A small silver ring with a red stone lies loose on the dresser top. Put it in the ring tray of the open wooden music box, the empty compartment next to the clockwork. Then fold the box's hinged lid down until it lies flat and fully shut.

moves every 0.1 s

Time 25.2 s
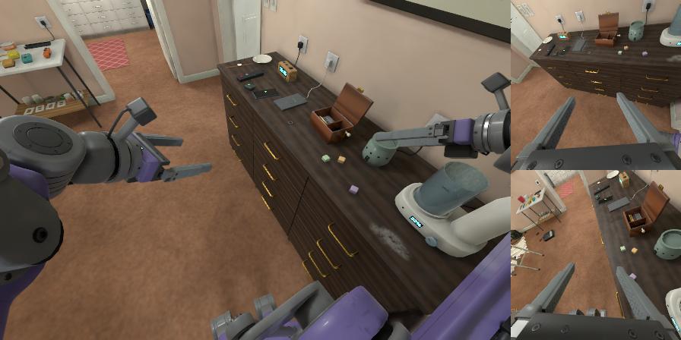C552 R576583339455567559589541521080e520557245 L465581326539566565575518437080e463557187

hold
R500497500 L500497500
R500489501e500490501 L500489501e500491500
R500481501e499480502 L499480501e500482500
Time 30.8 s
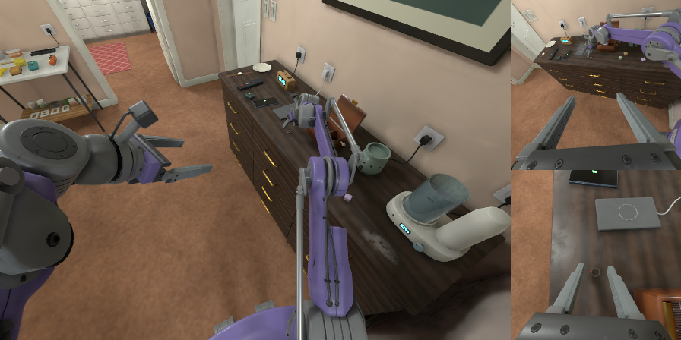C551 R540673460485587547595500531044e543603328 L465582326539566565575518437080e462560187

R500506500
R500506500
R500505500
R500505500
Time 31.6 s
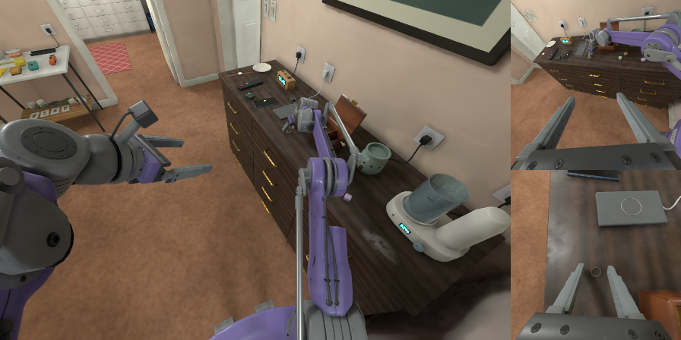C552 R540678460485587548595500531044e543605329 L465582326539566565575518437080e462560187

R500505500
R500505500
R500505500
R500504500
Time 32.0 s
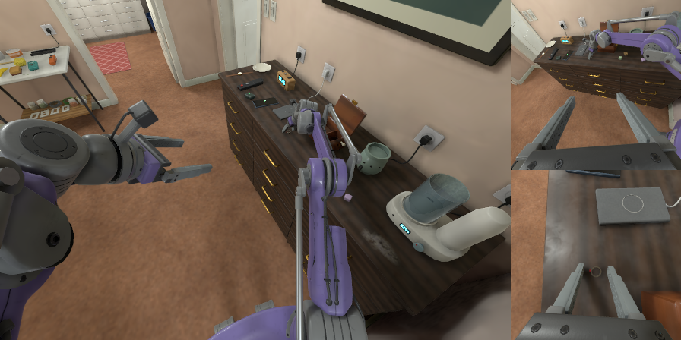C552 R540680460485587547595500531044e543605329 L465582326539566565575518437080e462560187

R500504500
R500504500
R500504500
R500504500
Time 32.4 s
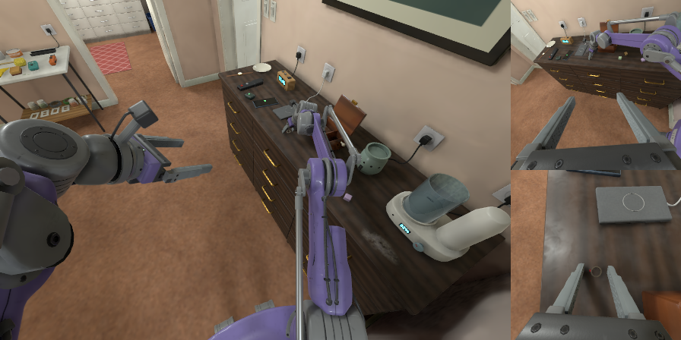C551 R540681461484586548595500531044e543606329 L465582326539566565575518437080e462560187

R500500500
hold
hold
hold
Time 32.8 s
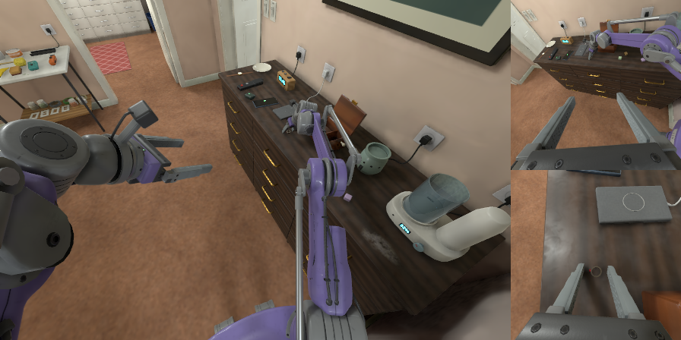C551 R540681460485587548595500531044e543606329 L465582326539566565575518437080e462560187

hold
hold
R500500501500500500460
R500500500500500500460
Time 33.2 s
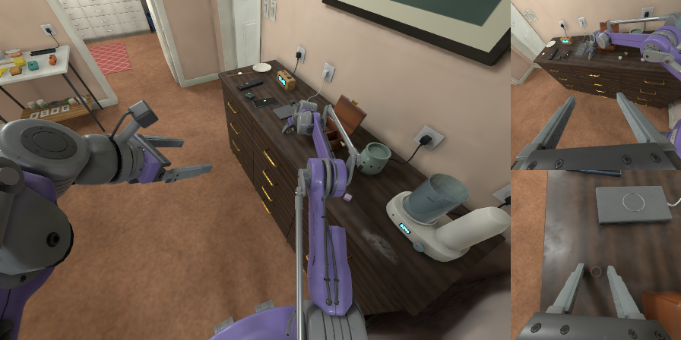C551 R540681461485587547595500531044e543606329 L465582326539566565575518437080e462560187

R500500500500500500460
R500500500500500500460
hold
hold
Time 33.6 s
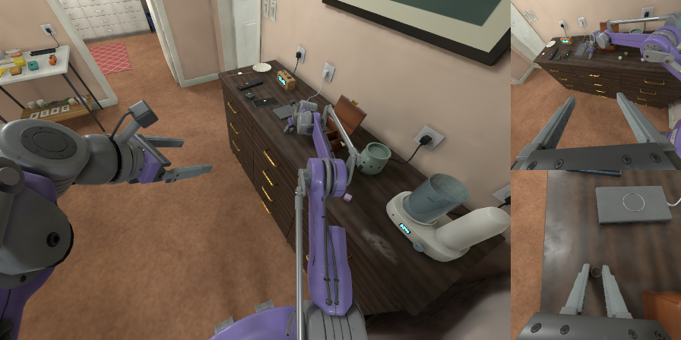C552 R540681461484587547595500531023e543606329 L465582326539566565575518437080e462560187

hold
hold
R501495500
R503488499
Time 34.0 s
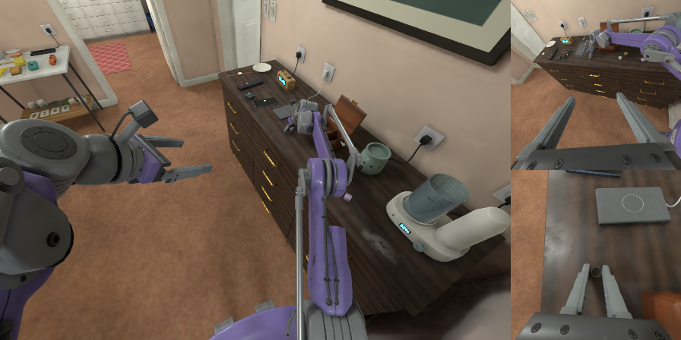C552 R540679460485587547595500531023e543606329 L465582326539566565575518437080e462560187

R507479496499499500500
R512471493498499499500
R520466490498499499500
R528466487498499498500
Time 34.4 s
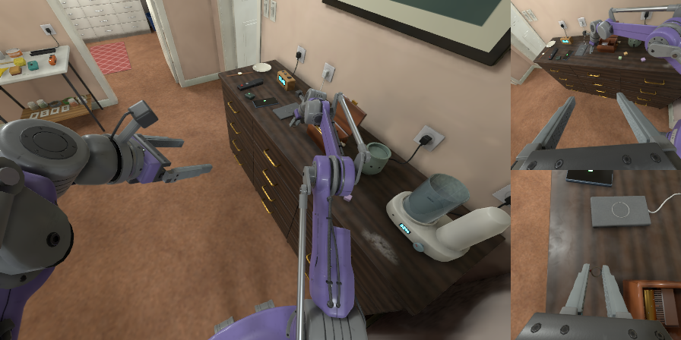C552 R546668458485588545595500532023e545601327 L465582326539566565575518437080e462560187

R534470483497498498500
R539476480497498498500
R542483479497498498500
R544488478497498498500
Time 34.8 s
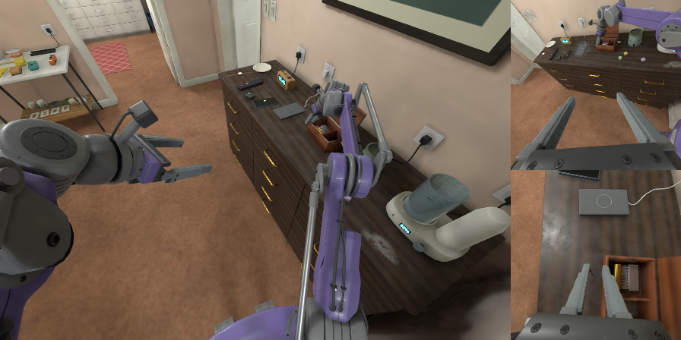C551 R562657450486590541594498535023e551594322 L465582326539566565575518437080e462560187

R545493477497498498500
R545496477497499498500
R540500480497499498500
R534501483
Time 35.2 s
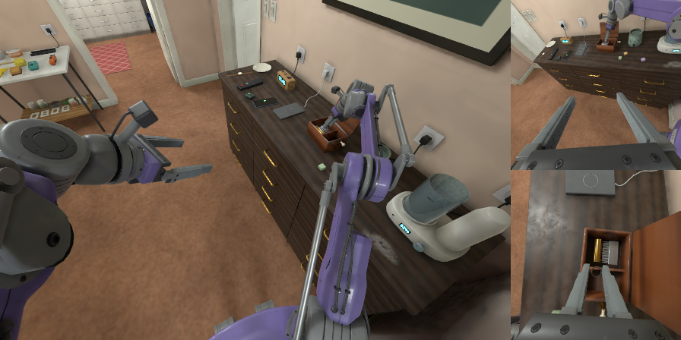C551 R583656439488592537593497538023e557590318 L465582326539566565575518437080e462560187

R524502488499499499500
R514502493
R506502497499500499500
hold
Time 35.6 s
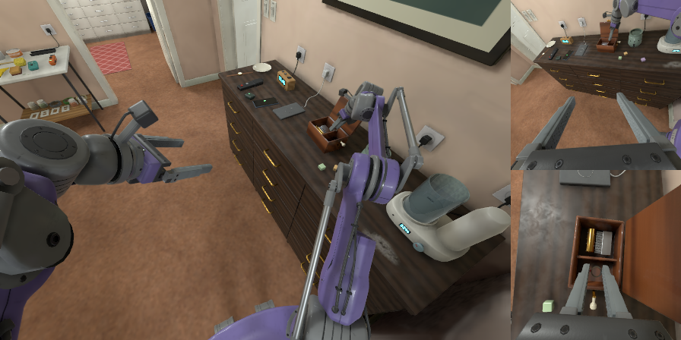C551 R589656437489593536592496538023e560589317 L465582326539566565575518437080e462560187

R500500500
hold
hold
R500503500
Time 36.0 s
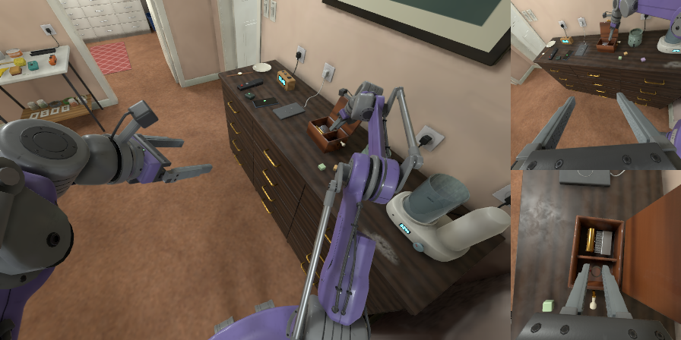C551 R589656437489593536592496538023e560589317 L465582326539566565575518437080e462560187

R500507500
R500514500
R500520500500499501500
R500524500
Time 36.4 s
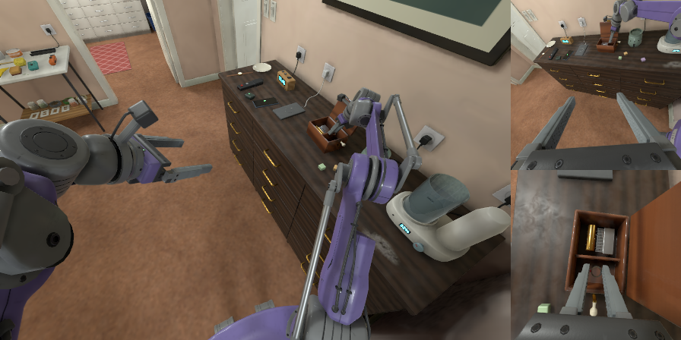C551 R589663437488593536592497539023e560590317 L465582326539566565575518437080e462560187

R501526500
R500525500
R500521500
R500515500
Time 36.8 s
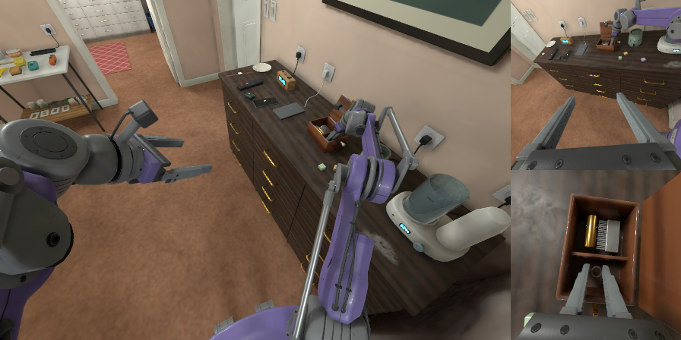C552 R589673436488593536592497539023e561593319 L465582326539566565575518437080e462560187

R500510500
R500506500
R500503500
hold
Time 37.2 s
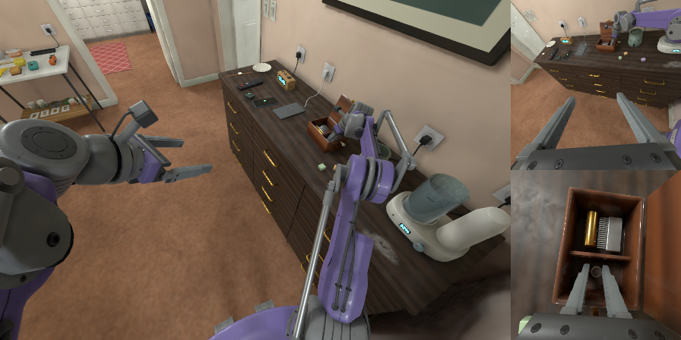C552 R589675437488593536592497539023e561594320 L465582326539566565575518437080e462560187

R500500500500500500510
hold
hold
hold
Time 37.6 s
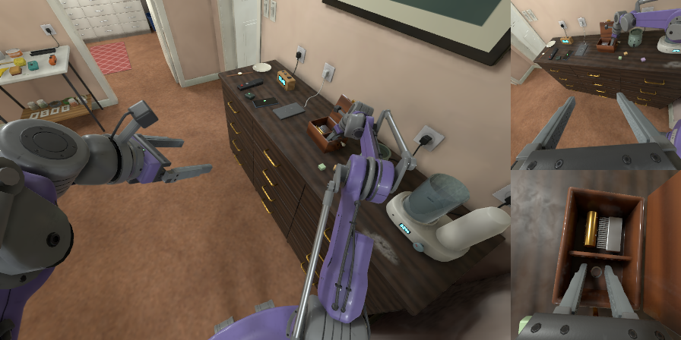C552 R589675437488593536592497539033e561594320 L465582326539566565575518437080e462560187

hold
hold
R500496500
R500490500
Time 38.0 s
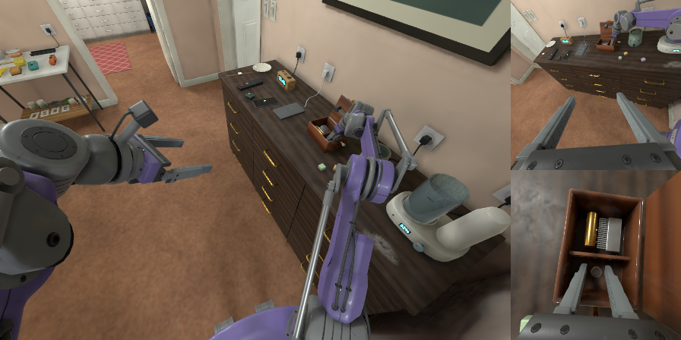C552 R589675437488593536592497539033e561594319 L465582326539566565575518437080e462560187

R500481500501500499500
R501473500
R501464501503500497500
R503457503505499495504
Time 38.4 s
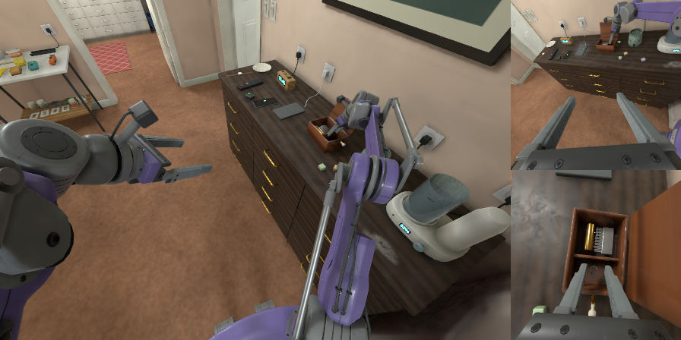C552 R589661437491592539592493539033e560589317 L465582326539566565575518437080e462560187

R504453505508499493500
R506453507510499491513
R508453510511498490500
R511454512511498489507
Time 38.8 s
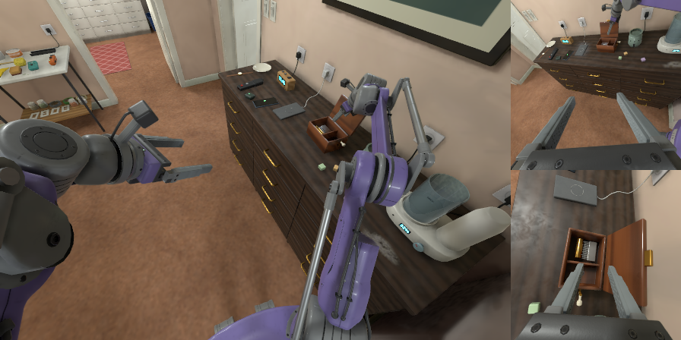C551 R592640441502586552589475539052e557581311 L465582326539566565575518437080e462560187

R516458516511499489500
R518464520511499491500
R519473522509499492500
R519481521507499494500
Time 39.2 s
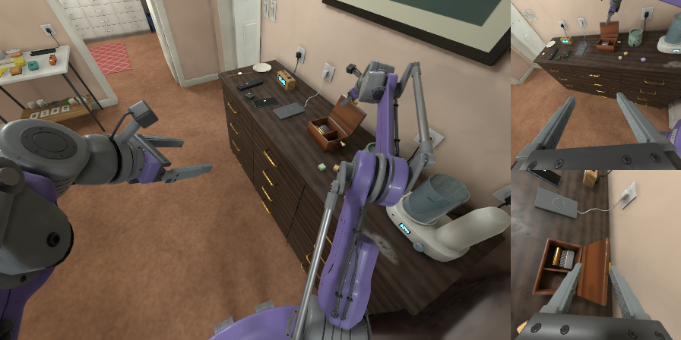C551 R599627448511578562584460536053e557582311 L465582326539566565575518437080e462560187

R515490516505499496500
R510496510503500498500
R504499505
hold
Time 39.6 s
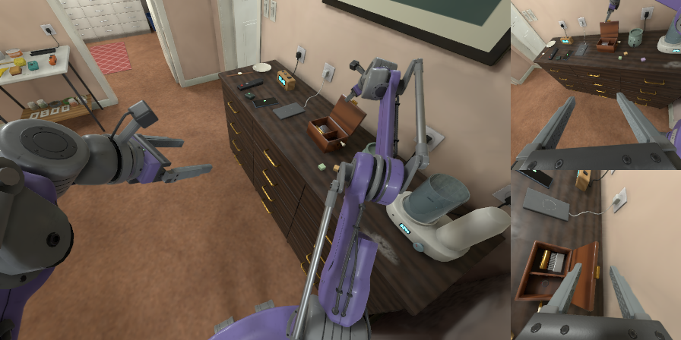C552 R603624453513574566582455534053e560587315 L465582326539566565575518437080e462560187

R500500500
hold
R501501500
R502505501
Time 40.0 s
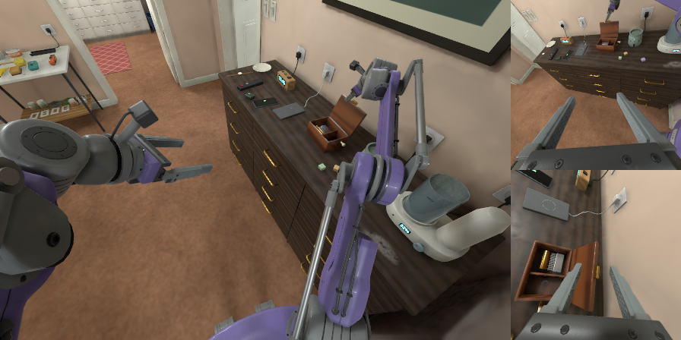C551 R604624453513574566582455534053e560587315 L465582326539566565575518437080e462560187

R503511502
R506520504
R509527505500501500500
R509528504
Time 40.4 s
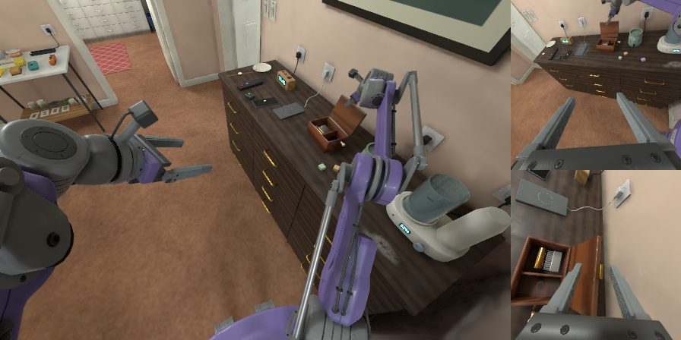C552 R607634455514574566583455534053e561589316 L465582326539566565575518437080e462560187

R506524503500501500494
R499514500
R491504496499500499479
R481497492497501499500
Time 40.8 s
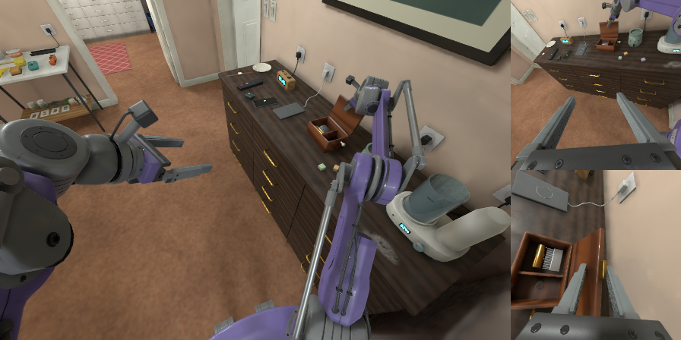C551 R605638454515574565582454533034e560588316 L465582326539566565575518437080e462560187

R471496489495502499500
R466499488494503497500
R465504487493504496500
R465509487491506496500
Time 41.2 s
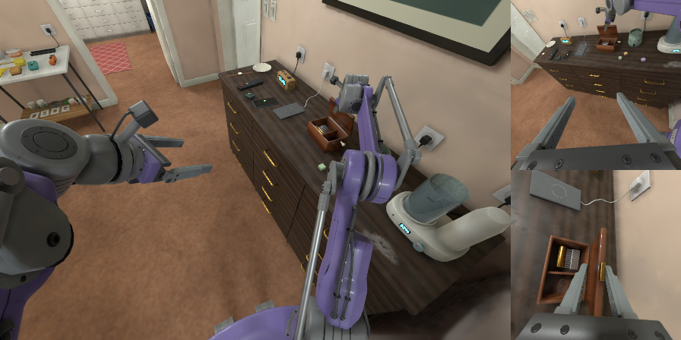C551 R591639448522579557582454533032e552582312 L465582326539566565575518437080e462560187

R467514487489507495500
R471520489489507492500
R475524490490507490500
R479527492491507489500
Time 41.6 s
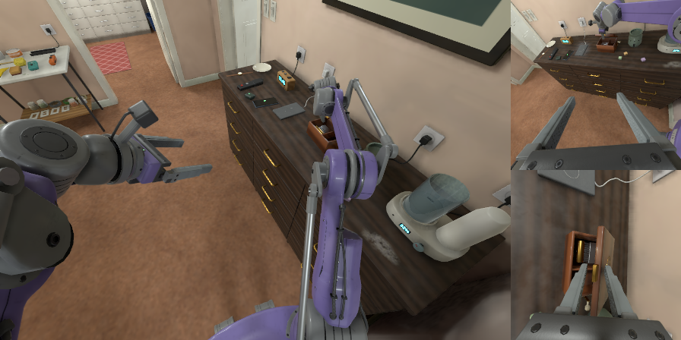C552 R579648443537583542579448532032e545582314 L465582326539566565575518437080e462560187

R484528494493507489500
R489526496495505490500
R493521497497504491500
R496515498498503493500
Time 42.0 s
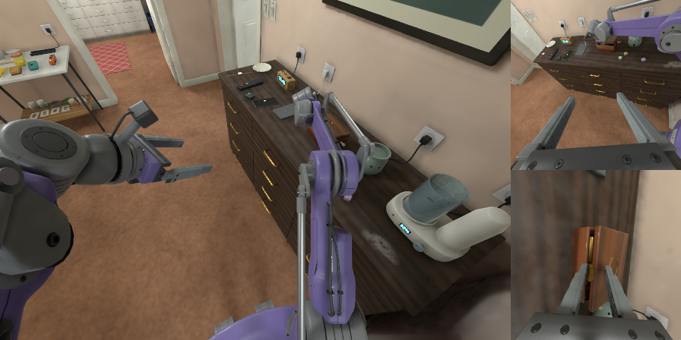C552 R574658442552579533573439529032e539588319 L465582326539566565575518437080e462560187

R498510499499501496500
R500506500500501498500
R500504500500501498500
R500503500
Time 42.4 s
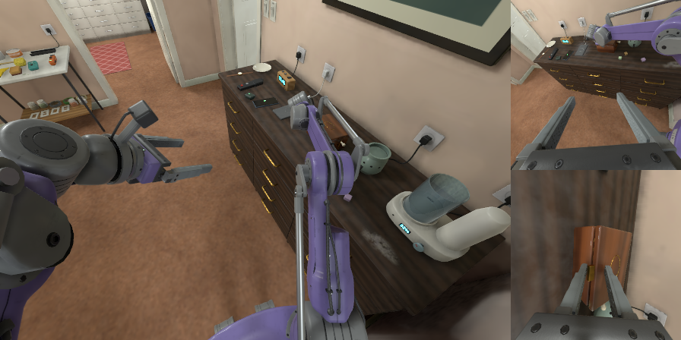C551 R574661442556577532571436529032e538590320 L465582326539566565575518437080e462560187

R500502500
R500501500
R500502500
R500502500
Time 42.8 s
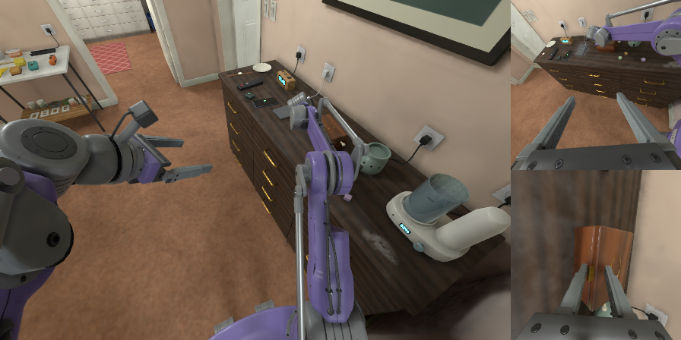C551 R574662442556577532571436529033e538590320 L465582326539566565575518437080e462560187

R500502500500500499500
hold
R500501500
hold
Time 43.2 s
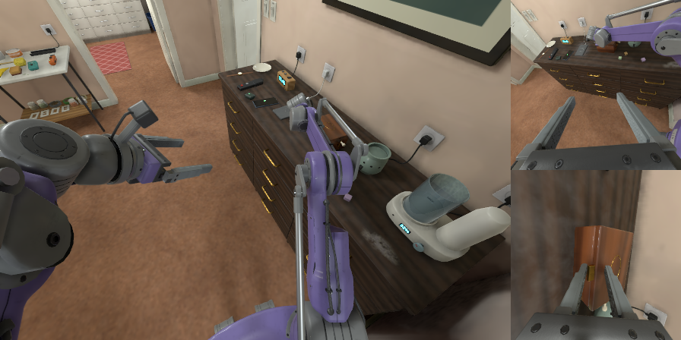C551 R574662442556576532571435529033e538590320 L465582326539566565575518437080e462560187

hold
R498500499
R496498498500500501500
R493493497499500503500
